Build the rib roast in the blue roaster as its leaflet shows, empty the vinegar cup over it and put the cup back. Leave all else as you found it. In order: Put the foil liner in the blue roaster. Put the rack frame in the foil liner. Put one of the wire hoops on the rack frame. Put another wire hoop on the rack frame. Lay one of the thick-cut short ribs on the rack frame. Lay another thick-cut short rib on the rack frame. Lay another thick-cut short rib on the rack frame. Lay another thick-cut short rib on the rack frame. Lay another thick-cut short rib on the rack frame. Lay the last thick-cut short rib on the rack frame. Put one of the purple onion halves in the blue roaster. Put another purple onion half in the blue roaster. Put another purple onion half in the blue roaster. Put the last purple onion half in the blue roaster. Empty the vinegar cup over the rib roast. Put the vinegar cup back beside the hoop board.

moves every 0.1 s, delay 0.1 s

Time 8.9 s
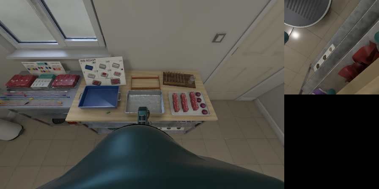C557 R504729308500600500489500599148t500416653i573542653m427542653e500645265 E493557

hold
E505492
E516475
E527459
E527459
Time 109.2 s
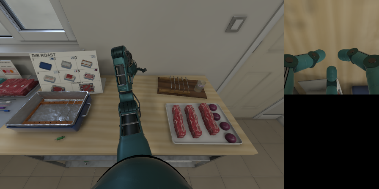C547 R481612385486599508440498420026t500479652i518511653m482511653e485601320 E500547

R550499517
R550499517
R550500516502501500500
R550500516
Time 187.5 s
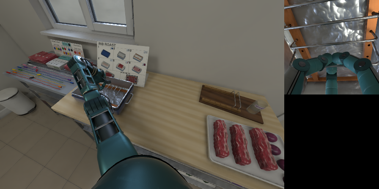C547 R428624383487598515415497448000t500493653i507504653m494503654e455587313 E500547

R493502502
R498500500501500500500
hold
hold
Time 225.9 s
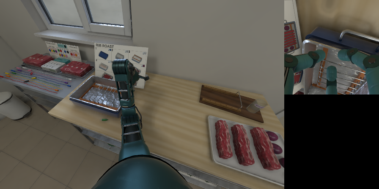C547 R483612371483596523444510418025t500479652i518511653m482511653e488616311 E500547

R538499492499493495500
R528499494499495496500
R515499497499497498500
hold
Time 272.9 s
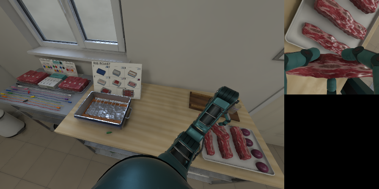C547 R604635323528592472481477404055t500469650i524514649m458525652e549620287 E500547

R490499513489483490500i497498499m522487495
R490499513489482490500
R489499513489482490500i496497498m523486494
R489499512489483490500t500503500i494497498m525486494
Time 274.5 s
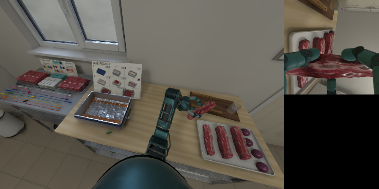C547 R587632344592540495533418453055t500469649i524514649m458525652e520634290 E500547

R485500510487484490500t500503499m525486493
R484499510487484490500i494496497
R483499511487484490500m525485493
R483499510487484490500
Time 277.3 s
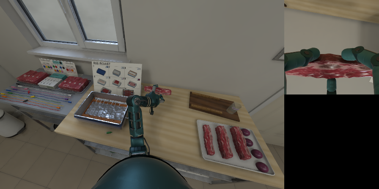C547 R527631376538538584417473549055t500469649i524514649m458524652e496641282 E500547

R481499505486490488500
R488499503491494492500
hold
R500499499500499500500
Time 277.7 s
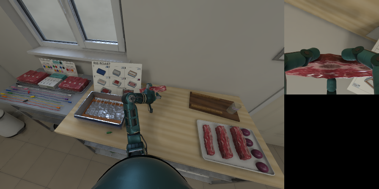C547 R519631378534548581409497540055t500469649i524514649m458524652e493639285 E500547

hold
hold
R492499502494496495500
R483499504488492489500
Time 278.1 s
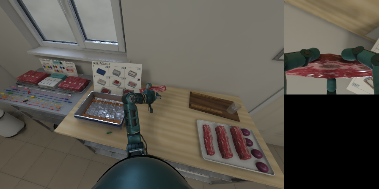C547 R519631378533549581408497539055t500469649i524514649m458524652e493640285 E500547

R479498505485490486500
R480498504485490485500
R481499503485490485500
R481499502486491485500
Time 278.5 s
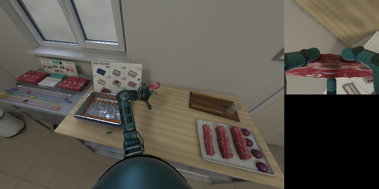C547 R511631380533560573406524523055t500469649i524514649m458524652e490637288 E500547

R481499502486491485500
R481499502486491484500
R481499502487492484500i494497498m524486494
R481499501487492484500
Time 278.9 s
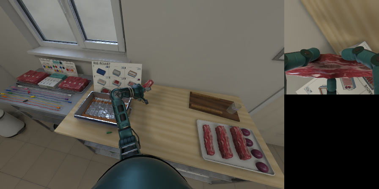C547 R503631380539566564413549503055t500469649i524514649m458524652e485635290 E500547

R482499500487492484500
R482500499487492484500
R482500499487492483500
R482499499487493483500t500502500
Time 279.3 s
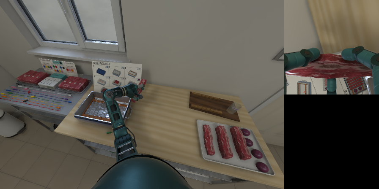C547 R495631380548567556428567482055t500469649i524514649m458524652e480633291 E500547

R483500499487493483500
R483500499487493483500
R483500498487493483500i495497498
R483500498488493483500t500501499i496498498m523487494
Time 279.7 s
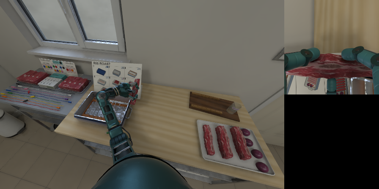C547 R488631380560564548450577461055t500469650i524514649m458525652e475631291 E500547

R483501498488493482500i497498499m522487495
R483500498487493482500t500500499m521488495
R483500498487493483500t500501500m522487495
R483501498487493483500t500503500i494497498m525486494
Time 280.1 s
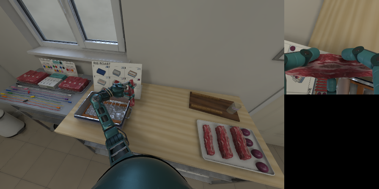C547 R481631379572555543476578442055t500469649i524514649m457525652e471630290 E500547

R484501498487494483500t500504499i492496497m527485493
R483500498487494483500
R483500498487493483500t500503499i494497498m525486494
R484501497487493483500t500501499i496497498m523486494
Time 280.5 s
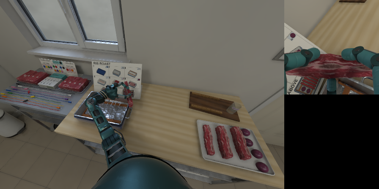C547 R474631378581543541501567426055t500469649i524514649m457525652e467629289 E500547

R485503497488494484500t500501500
R486505498489494485500i497498499m522487495
R490510499492495489500i496498498m523487494
R493517499495497493500t500502499
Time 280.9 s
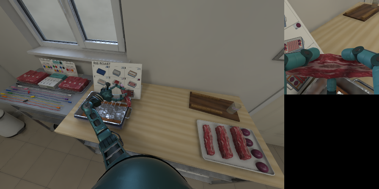C547 R468633377586530542523551417055t500469650i524514649m457525652e465628288 E500547

R497521499497499497500t500501499
R500520499m522487495
R501516499m523487495
R501512500t500503500i494497498m525486494
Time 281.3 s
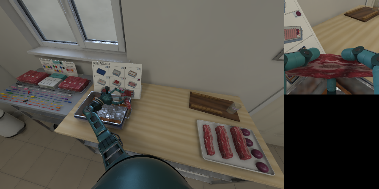C547 R467641377586528542526547415055t500469649i524514649m457525652e464629287 E500547

R500506500t500504499i493496497m526485493
Rm527485493
Rt500503499i494496498m525486494
Rt500502499i495497498m524486494
Rt500501499m498501500
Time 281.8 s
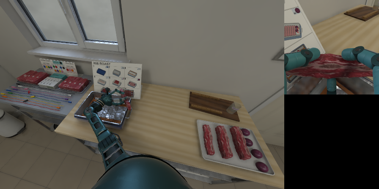C547 R467643377586528542527546415055t500470649i524514649m458524652e464628288 E500547

Rm489506500
Rm486508499
Rt500501500i497498499m486508498
Rm499501499
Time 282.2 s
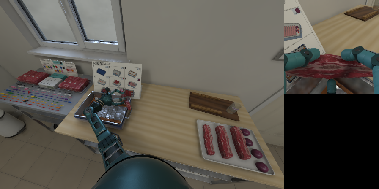C547 R466643377586528542527547416060t500470649i523513648m450529653e464628288 E500547

Rm506496500
hold
Rm506496501
hold
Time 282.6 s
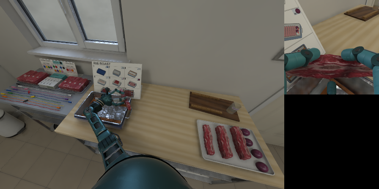C547 R466643377586528542526547416060t500470649i523513648m450529652e464628288 E500547

hold
R500505499500500500500i498499500m499500500
R498505499i499500500
R498504499t500499500i501500500m497502500
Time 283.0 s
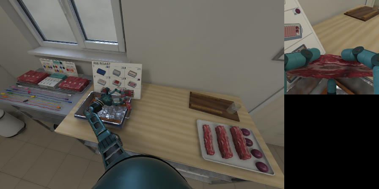C547 R466642377586527543527547416058t500470649i523513648m453527652e463628288 E500547

R499504499t500498500i501501500
Rt500497500i502501500m497502500
R501504500t500496500i503502500m497502499
R502506501t500483502i515508502m493504500
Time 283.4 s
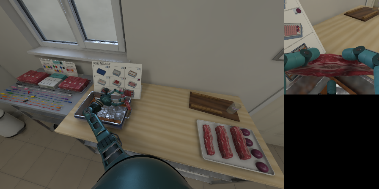C547 R465643377587527542527547416062t500468649i525515648m450529652e463628288 E500547

R503507503500500503500t500474503i525514503m490506500
R504505503497500509500t500476502i527516503
R504502503493500515500t500490501i514508501m489507499
R504500502490500519500t500500501i502501501m491505499
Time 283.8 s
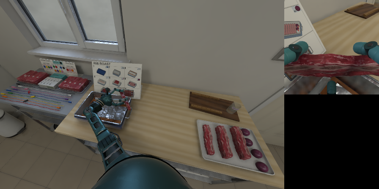C547 R466644378585532542524547415098t500445652i546527652m446531653e464628288 E500547

R502497501490500521500m494503499
R502496501490500521500t500502500
R503495502490500521500i498499500m500500499
R503495502490500521500m504498500
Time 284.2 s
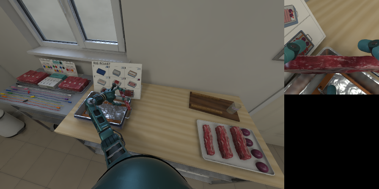C547 R467644378571561535512539409106t500444653i549528653m437536652e467629289 E500547

R503495501489500521500m506497500
R503495501489500521500m506497500
R503496501490500521500m505497500
R502497502490500521500m505497500
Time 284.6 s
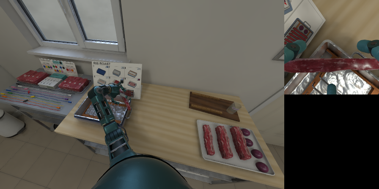C547 R468643378548585523501526403101t500445652i548528652m442533652e471626295 E500547

R503498502489501521500m504497500
R503499502489501521500m504498500
R503500501490500520500m504498500
R503500501492500517500m504498500
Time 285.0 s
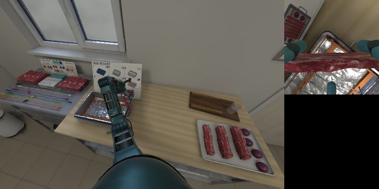C547 R468642378519598509495510401097t500445652i548528652m447530652e477622303 E500547

R502500501494500513500m504498500
R501499501496500507500
hold
hold
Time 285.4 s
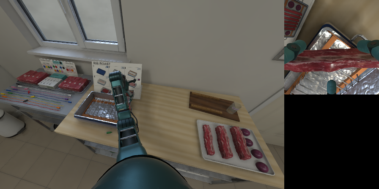C547 R468642378500600500494500400094t500445652i548528652m452528652e482619307 E500547

hold
Rt500505500i495497500m505497500
Rt500511500i490494500m510494500
Rt500512500i490494500m511494500
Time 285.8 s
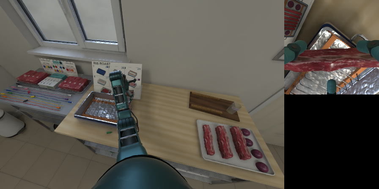C547 R468642378500600499494499400089t500447652i546526652m454527652e482619307 E500547

Rt500512500i490494500m511494500
Rt500512500i490494500m510494500
Rt500512500i490494500m510494500
Rt500512500i490494500m510494500
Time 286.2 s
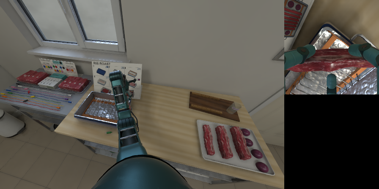C547 R468642378500600499494499400059t500463652i533519653m467519652e482619307 E500547

Rt500512500i490494500m510494500
Rt500512500i490494500m510494500
Rt500510500i489494500m510494500
Rt500502500i495497500m504498500
